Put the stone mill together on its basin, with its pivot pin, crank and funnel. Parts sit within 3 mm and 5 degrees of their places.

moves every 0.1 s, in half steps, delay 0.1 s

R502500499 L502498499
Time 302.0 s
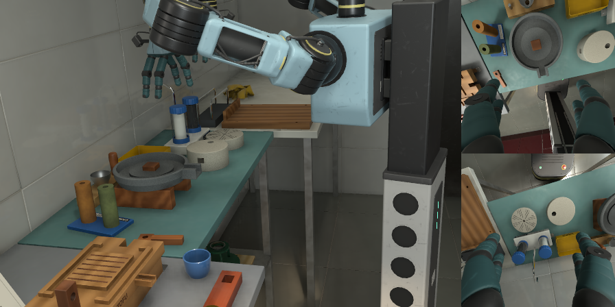C520 R481568654500600500450500414112t519434631i519566631m481566631r481434631e557525661 L457572563500600500550500587112t519566631i519434631m481434631r481566631e476529490

B504497503
B513490512
R502500504 L502500504 B525480524
B536472535
B543467541
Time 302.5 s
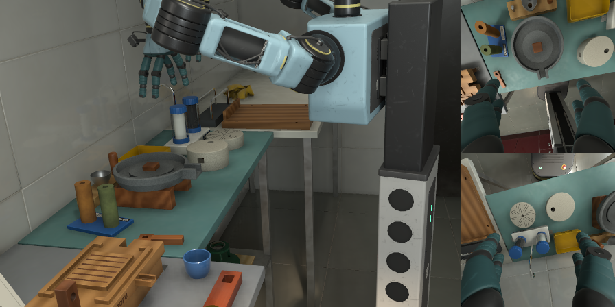C520 R473567657500600501454500411112t519434631i519566631m481566631r481434631e550525666 L454572564500600501546500589112t519566631i519434631m481434631r481566631e476529493

B546466543
B544467541
B538471536
B528478528
B516488516
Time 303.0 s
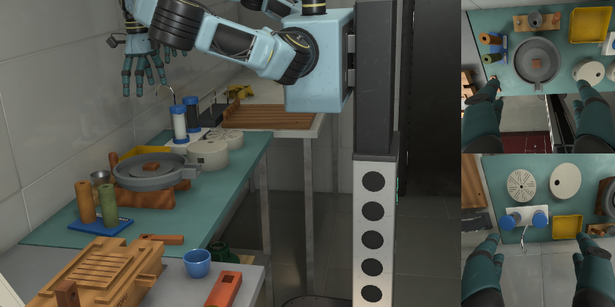C520 R446569667500600500468500405112t519434631i519566631m481566631r481434631e522525686 L441572573500600500532500595112t519566631i519434631m481434631r481566631e474529503

hold
hold
hold
hold
hold
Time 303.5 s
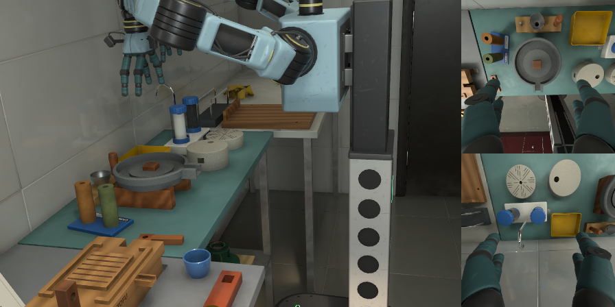C520 R444567666500600500469500405112t519434631i519566631m481566631r481434631e517525689 L441572572500600500531500595112t519566631i519434631m481434631r481566631e474529505

hold
hold
L505498497
hold
hold
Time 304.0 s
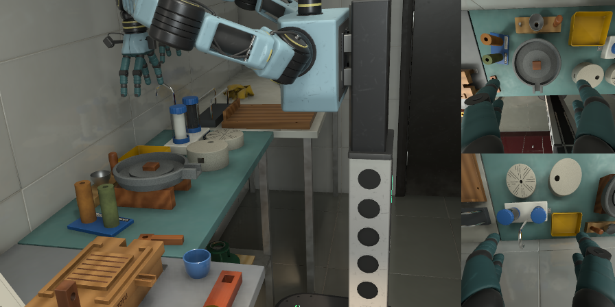C520 R444568667500600500469500405112t519434631i519566631m481566631r481434631e516525689 L440572573500600500531500595112t519566631i519434631m481434631r481566631e474529505

hold
hold
Lt500504498i500496498m500496498r500504498
Lt500513493i500487493m500487493r500513493
Lt500522487i500478487m500478487r500522487
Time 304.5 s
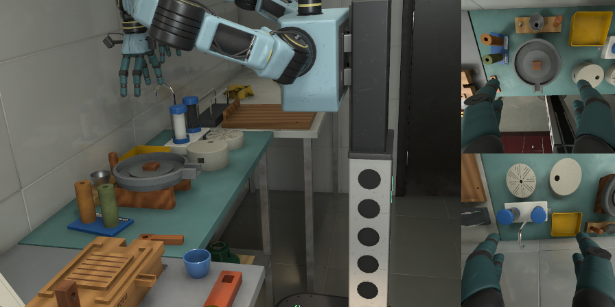C520 R444568667500600500469500405112t519434631i519566631m481566631r481434631e516525689 L440572573500600500531500595112t519568630i519432630m481432630r481568630e474529505

Lt500523484i500476484m500476484r500524484
Lt500516488i500482487m500482487r500518487
hold
hold
hold
